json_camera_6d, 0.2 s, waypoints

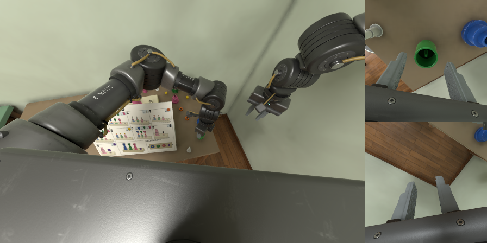R 290 -26 500, 0 47 88, -82 -51 27, 31. L 107 55 666, 0 47 88, 58 -72 39, 60. Camera 1541, 0 -47 -88
{"right": {"position": [0.290, -0.026, 0.500], "rotation": [-0.575, 0.721, -0.387, -0.818, -0.507, 0.271], "gripper": 0.031}, "left": {"position": [0.107, 0.055, 0.666], "rotation": [-0.816, -0.511, 0.271, 0.578, -0.718, 0.387], "gripper": 0.060}}

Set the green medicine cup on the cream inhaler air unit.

{"right": {"position": [0.290, -0.027, 0.500], "rotation": [-0.575, 0.721, -0.387, -0.818, -0.507, 0.271], "gripper": 0.031}, "left": {"position": [0.106, 0.055, 0.667], "rotation": [-0.816, -0.510, 0.273, 0.579, -0.717, 0.388], "gripper": 0.060}}
